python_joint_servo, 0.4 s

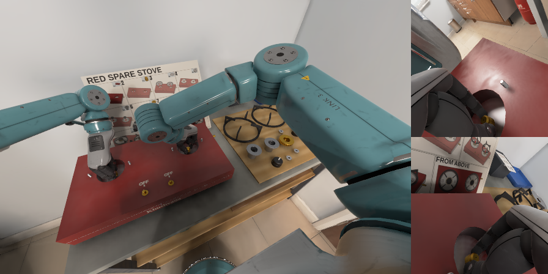R joints 112 13 -108 101 76 -104 147, 504 -98 882, 0 0 -100, 50 -87 0, 3, tips 14 34 125, 16 59 126, 6 45 63. L joints 104 17 -102 64 121 -109 -138, 501 152 882, 0 0 -100, 99 -10 0, 4, tips 16 -34 124, 16 -60 125, 6 -45 63. Torso joints 218. Base. Head -23 46. Camera 181 -31 1272, 64 -27 -72, -39 -92 0
right.servo_j([1.948, 0.219, -1.886, 1.765, 1.333, -1.812, 2.563])
right.gripper.move(0.003)
right.move_thumb(0.014, 0.034, 0.125)
right.move_index(0.016, 0.059, 0.126)
right.move_middle(0.006, 0.045, 0.063)
left.servo_j([1.817, 0.300, -1.785, 1.115, 2.112, -1.901, -2.409])
left.gripper.move(0.004)
left.move_thumb(0.016, -0.034, 0.124)
left.move_index(0.016, -0.060, 0.125)
left.move_middle(0.006, -0.045, 0.063)
torso.move(0.218)
base.move(0.000, 0.000, 0.000)
head.move(-0.398, 0.799)

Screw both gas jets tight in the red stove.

right.servo_j([2.048, 0.431, -1.963, 2.067, 1.049, -1.466, 2.031])
right.gripper.move(0.009)
right.move_thumb(0.014, 0.029, 0.125)
right.move_index(0.016, 0.062, 0.125)
right.move_middle(0.006, 0.045, 0.064)
left.servo_j([1.837, 0.507, -1.776, 1.253, 2.298, -1.586, -1.843])
left.gripper.move(0.007)
left.move_thumb(0.016, -0.032, 0.124)
left.move_index(0.016, -0.061, 0.125)
head.move(-0.396, 0.800)
